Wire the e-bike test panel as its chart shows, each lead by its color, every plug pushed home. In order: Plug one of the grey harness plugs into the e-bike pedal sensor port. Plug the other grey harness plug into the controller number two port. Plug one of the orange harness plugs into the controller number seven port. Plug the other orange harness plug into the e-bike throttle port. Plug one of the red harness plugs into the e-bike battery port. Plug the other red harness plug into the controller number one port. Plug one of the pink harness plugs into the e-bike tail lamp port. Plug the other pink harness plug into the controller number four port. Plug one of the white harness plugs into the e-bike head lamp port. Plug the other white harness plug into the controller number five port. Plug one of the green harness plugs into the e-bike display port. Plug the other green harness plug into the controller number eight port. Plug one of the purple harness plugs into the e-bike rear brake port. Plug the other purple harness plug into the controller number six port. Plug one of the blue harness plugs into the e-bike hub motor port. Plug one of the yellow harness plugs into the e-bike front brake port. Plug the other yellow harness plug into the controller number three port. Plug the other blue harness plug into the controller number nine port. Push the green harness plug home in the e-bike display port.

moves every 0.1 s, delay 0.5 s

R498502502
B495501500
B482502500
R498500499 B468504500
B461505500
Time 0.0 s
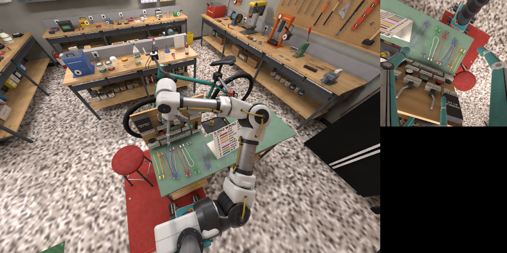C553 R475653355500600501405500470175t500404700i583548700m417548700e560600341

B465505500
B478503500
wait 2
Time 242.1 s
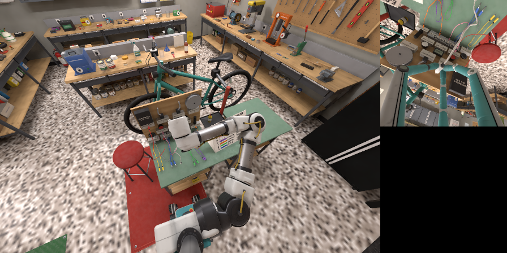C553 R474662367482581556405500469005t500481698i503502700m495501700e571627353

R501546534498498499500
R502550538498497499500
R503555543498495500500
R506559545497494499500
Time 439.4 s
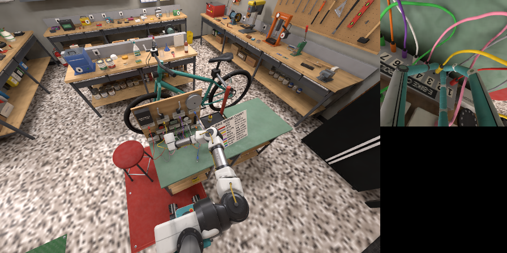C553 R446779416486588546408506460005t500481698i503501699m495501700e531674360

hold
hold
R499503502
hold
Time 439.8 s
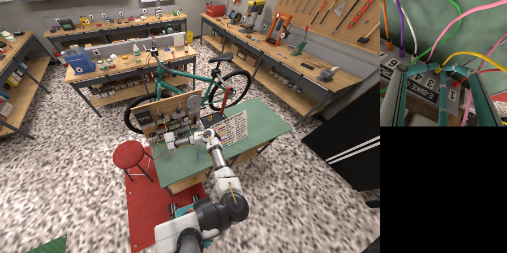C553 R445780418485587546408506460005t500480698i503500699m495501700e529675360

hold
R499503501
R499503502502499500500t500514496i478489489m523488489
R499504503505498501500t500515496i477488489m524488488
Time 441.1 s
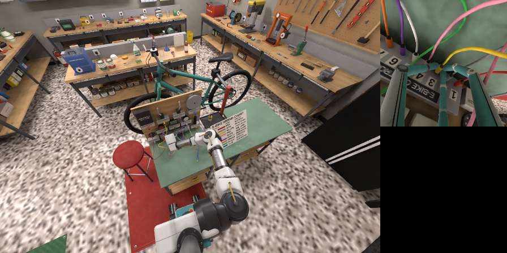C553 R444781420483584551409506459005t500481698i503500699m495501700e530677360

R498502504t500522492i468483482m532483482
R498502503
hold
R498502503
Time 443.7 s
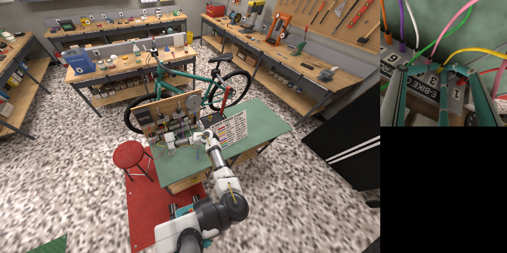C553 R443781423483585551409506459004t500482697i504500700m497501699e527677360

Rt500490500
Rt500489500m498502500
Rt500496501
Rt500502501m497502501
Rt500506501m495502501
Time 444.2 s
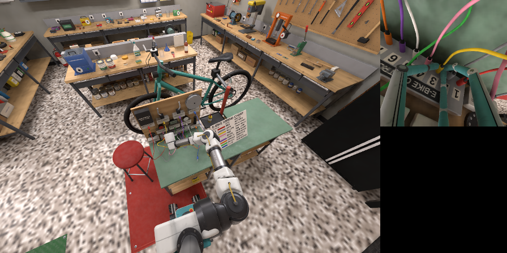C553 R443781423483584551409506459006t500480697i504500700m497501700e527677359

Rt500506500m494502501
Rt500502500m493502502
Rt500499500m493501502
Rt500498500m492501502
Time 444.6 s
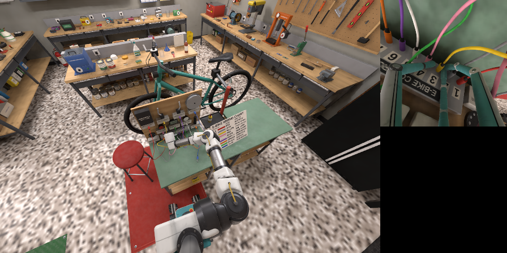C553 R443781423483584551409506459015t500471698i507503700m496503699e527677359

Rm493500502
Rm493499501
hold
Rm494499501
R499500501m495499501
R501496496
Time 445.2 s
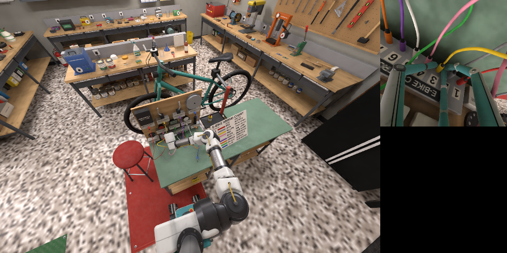C553 R443781423482584551409506459013t500475698i506503700m494503700e528677359

R506490488m496500500
R511486477m500501500
R517483466m504501499
R521482456t500498501e542475505
R524481448t500497501e544477503
R527482440m501500500e544479501
R531482436m501500500
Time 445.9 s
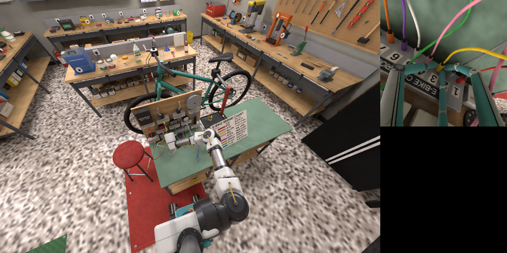C553 R445778420483584551409506459015t500475698i506503700m490502700e532675360

R535481436498502500500t500499501
R539480440495508503500
R543479446490516507500e557492489
R543481456485527512500e557495486
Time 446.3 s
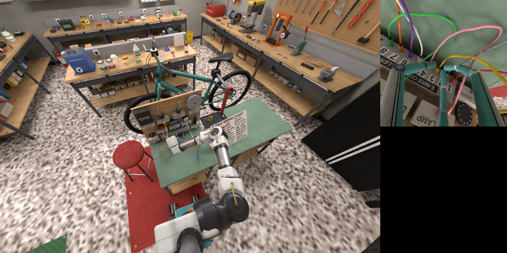C553 R452771405482584551409506459015t500472699i506503700m493503699e545669361

R537486468479538515500e553497485
R530492479475547517500e545500485
R525496488474552516500e537500486
R523499492474554513500
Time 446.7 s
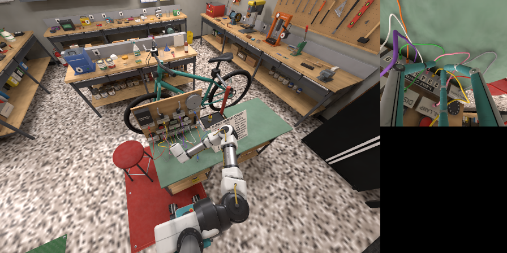C553 R467763381483586549406501466016t500471700i506503700m494503700e560666360

R522501495475555510500
R522503497475556508500
R523506500476556505500e525500488
R523508503477557502500e523499489
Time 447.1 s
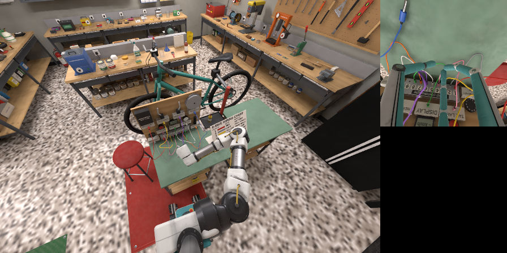C553 R477759371485592536402481509016t500471700i506503700m494503700e573666356

R523511505477557499500e518498491
R523513507478557496500
R524516509479557492500
R524517511480557489500
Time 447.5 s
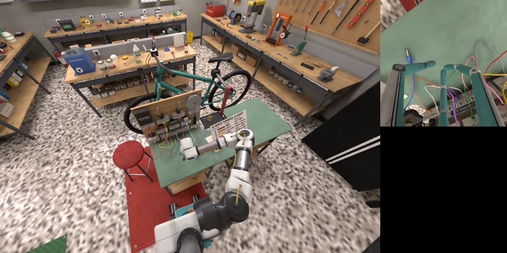C553 R486760367490598515432482572016t500471700i506503700m494503700e580668353

R525518513480556486500e505503497
R524519513481556483500e502500499
R525520514482555480500
R524520513482554477500
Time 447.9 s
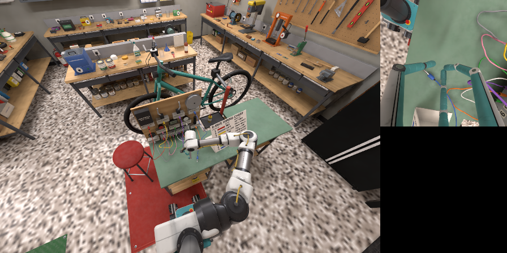C553 R495763367494600493493506600016t500471700i506503700m494503700e582669352

R524520513483553475500
R523519513484549474500
R521518512486543473500
R517514510489535476500e492501503
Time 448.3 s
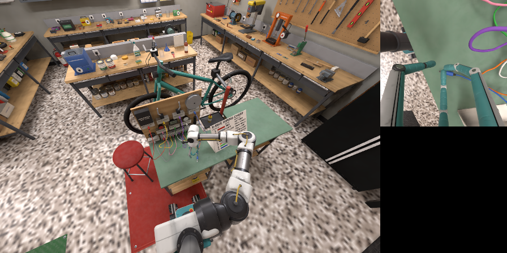C553 R504769369498596472558523578016t500471700i506503700m494503700e578671353

R512511508492525481500
R508507506496516488500
R504505504
hold
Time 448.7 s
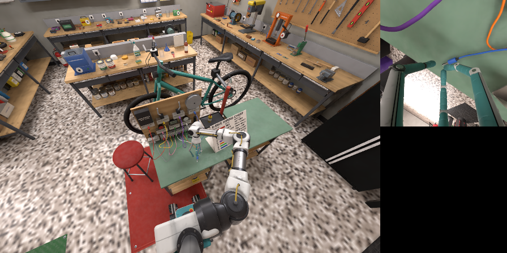C553 R513775372502587451598508518016t500471700i506503700m494503700e571675355

R499502502500500499500
hold
hold
hold
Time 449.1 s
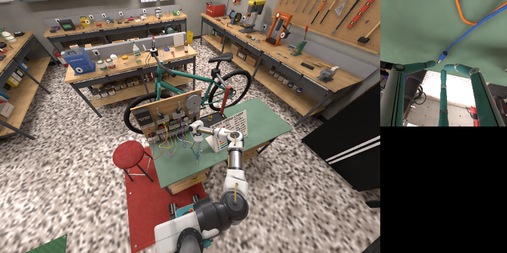C553 R517777373504583444600491495016t500471700i506503700m494503700e566677356

hold
hold
R499501503
hold
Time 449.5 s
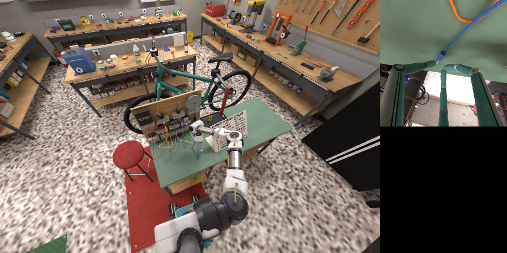C553 R518777373505583444599490494016t500471700i506503700m494503700e566677356

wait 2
R498508502499500500500
R498514501
R497521501498500500500
R498524501498500499500
R498523501
R498520501
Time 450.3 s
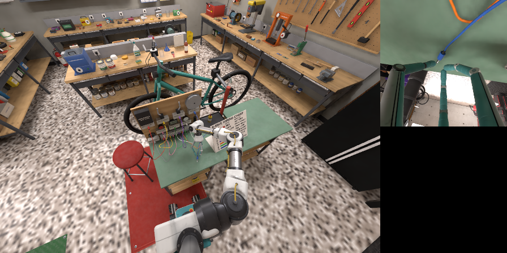C553 R518777373505583444599490494016t500471700i506503700m494503700e565677356

R499516503500500500500
R499514502
R499510503
hold
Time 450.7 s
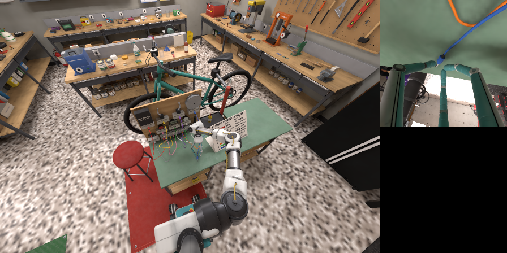C553 R517783372505581442599490495016t500471700i506503700m494503700e562682356

hold
Rt500498500
hold
Rt500497500
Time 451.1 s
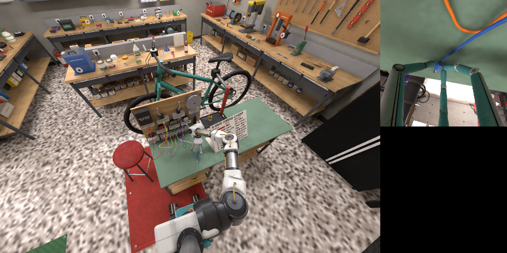C553 R517788372505581442599490495016t500471700i506503700m494503700e560684356

Rt500504500i496498500m504498500
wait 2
Rt500504500
hold
Rt500503499i493496497m508496497
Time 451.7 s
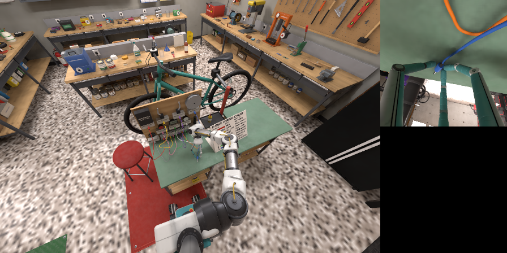C553 R517788373505581442599491495014t500472699i505503700m494503700e560684356

Rt500513496i480489490m521489490
Rt500523492i469482482m532483482
Ri469483482m532483482
Rt500516495i475486487m525487487
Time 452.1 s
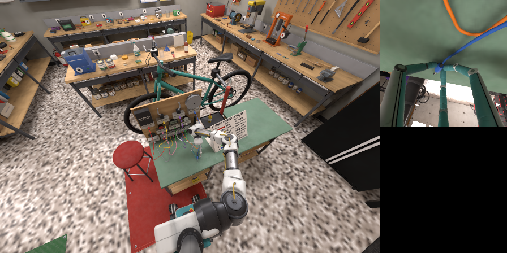C553 R517788373505581442599490495010t500476699i504503700m494502701e560684356

hold
Rt500516495
hold
R499502503
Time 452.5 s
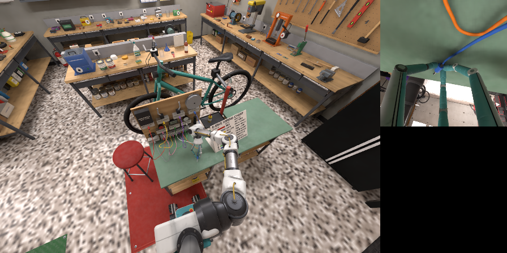C553 R517788372505581442599490495006t500478698i503501699m496501700e560685356

R499499503
R499492503
R499484502
R498475501501498502500
R498470501502494505500e535471497
R498468500505483513500
R497468498509471521500
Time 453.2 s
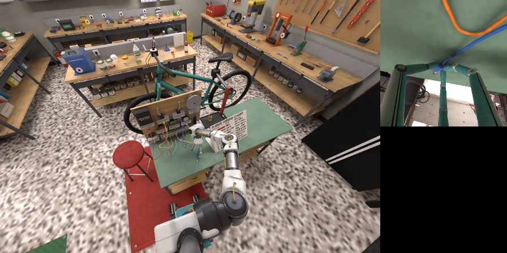C553 R517787372505581442599490495007t500478698i503501700m496501700e560684356

R496467496513460527500t500518495i473485486m527486486
R496466496516454529500
R496465497517451528500t500520493i470483483m530484483
R497466497518449525500t500523492i467482480m533482480e555476473
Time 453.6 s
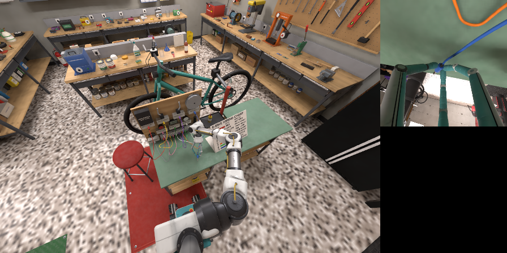C553 R517778372504583444600496502007t500478698i503501700m496501700e567677356

R498467500519448522500t500524491i466481479m535481479e551478472
R500468502519447519500t500524492e548480471
R501468505520447516500e545483470
R503469508521446514500e544485468
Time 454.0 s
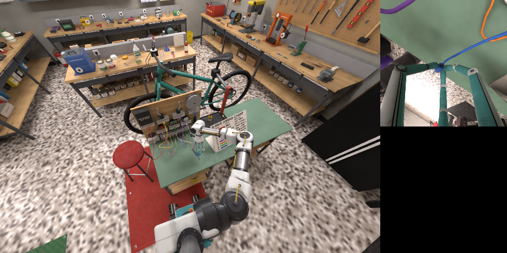C553 R516766372500592461583522551006t500478698i503501700m496501700e582670351

R503472511522446511500e541487468
R504476513522445508500
R504481516523445504500
R503488519525445501500
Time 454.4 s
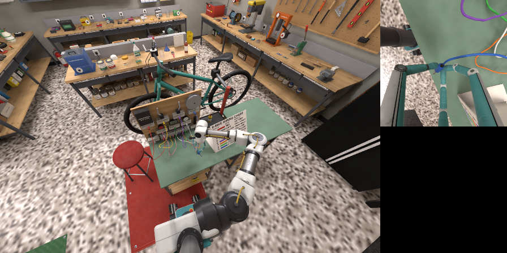C553 R516754374494599485523516596006t500479697i503502699m496501700e594664345

R502496521526446498500
R500503523526446496500
R499509526527447493500e522502476
R498514528528448490500
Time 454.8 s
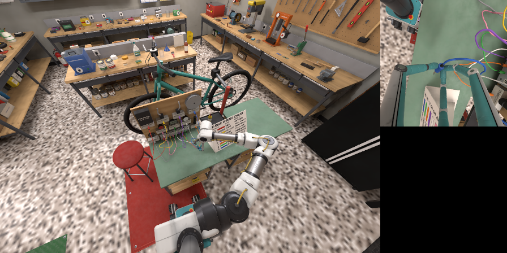C553 R517746379488599503467493594006t500479697i503502699m496501700e603661338

R498518529529449487500
R497521531529451485500
R496527538527457485500
R493534545523465486500
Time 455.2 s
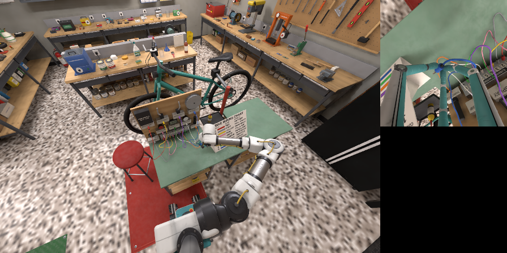C553 R517745389482595527414471542006t500479697i503502699m496501700e608663333

R490540550517475489500e492514506
R488544552512483491500e485515512
R486543553509488494500e481514515
R485540552507492496500e479514515
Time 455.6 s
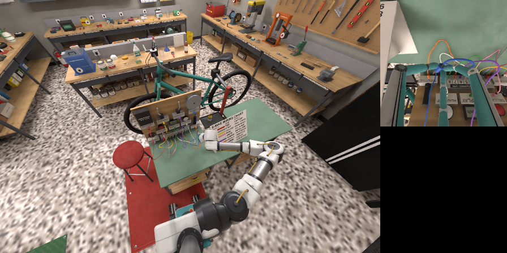C553 R516751399477587544403481488006t500479697i503502699m496501700e609667332

R482533551504495497500
R478526548
R472521536
R468517522
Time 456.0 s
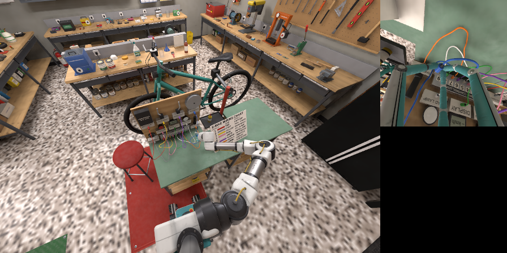C553 R511765419475581552408497460006t500479697i503502699m496501700e600672339

R467515507
R468513500t500516495i474485486m526486486
R474516498t500515496i475486487m525487487
R482517501
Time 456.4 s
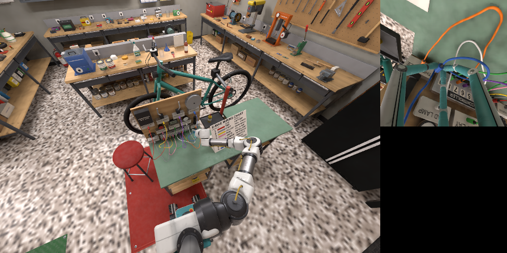C553 R505773432474581553410500457006t500479697i503502699m496501700e587677347

R490514502
hold
Rt500516495
hold
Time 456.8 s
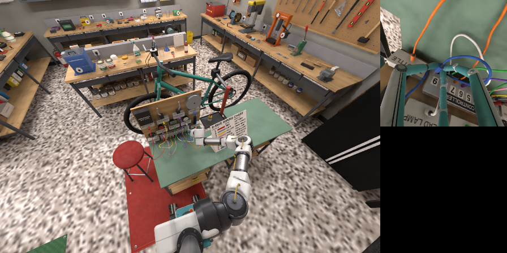C553 R494778433475581553410500457007t500478698i503502700m496501700e578682350

R499502501500500500500
hold
hold
hold
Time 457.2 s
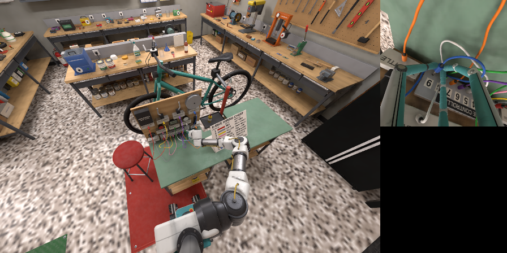C553 R493780433475581554410500457007t500478698i503502700m496501700e576684351

R498498503500500500500
R498493503
R498488504
R498486504
R499487504
R498489503
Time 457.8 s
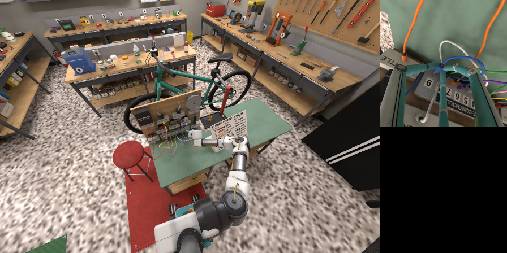C553 R493780433474580554410500457007t500478698i503502700m496501700e576684351

R498493502
hold
hold
R499502502
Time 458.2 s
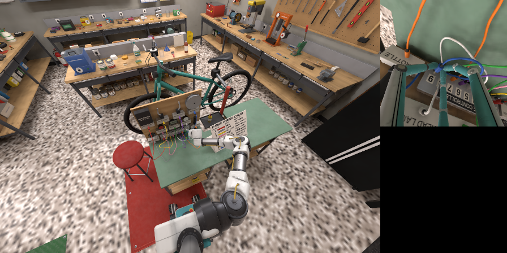C553 R493775434474580554410500457007t500478698i503502700m496501700e577681351

hold
hold
R499507503499499499500
R499512504499498499500e509495497
